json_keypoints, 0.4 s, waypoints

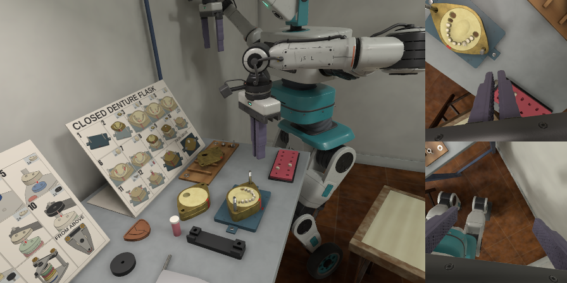R 310 -230 335, 0 0 -100, 0 -100 0, 128. L 438 310 118, -1 -1 -100, -2 -100 1, 8. Base. Camera 786 852 497, -32 -83 -46, -91 41 -9
{"right": {"points": [310.0, -230.5, 455.3, 310.1, -156.4, 335.3, 310.1, -304.4, 335.3]}, "left": {"points": [439.3, 311.0, 237.7, 438.0, 296.1, 117.8, 438.6, 323.7, 117.6]}, "base": [0.0, 0.0, 0.000]}

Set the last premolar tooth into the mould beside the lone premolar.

{"right": {"points": [310.0, -230.2, 455.6, 310.0, -156.2, 335.6, 310.0, -304.2, 335.6]}, "left": {"points": [529.3, 363.3, 216.9, 524.2, 354.8, 96.9, 534.2, 372.1, 96.9]}}
